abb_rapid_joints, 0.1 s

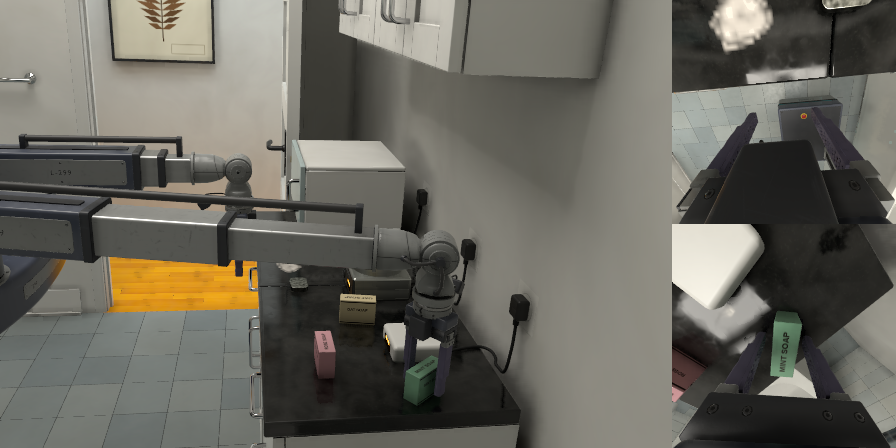R joints 12 197 214 0 -90 129, 842 -343 27, -1 0 -100, 63 -78 0, 54. L joints 0 31 39 0 -90 0, 521 170 27, 0 0 -100, 0 -100 0, 80. Torso joints 626. Camera 542 -1219 635, 14 93 -34, 99 -14 4
T_ROB_R: MoveAbsJ [12.3,197.4,213.9,0.0,-90.3,128.7], vmax, fine, tool0;
T_ROB_R: g_MoveTo 53.8;
T_ROB_L: MoveAbsJ [0.0,31.3,39.1,0.0,-90.0,0.0], vmax, fine, tool0;
T_ROB_L: g_MoveTo 80.0;
Set_torso [626.4];

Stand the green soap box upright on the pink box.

T_ROB_R: g_MoveTo 23.8;
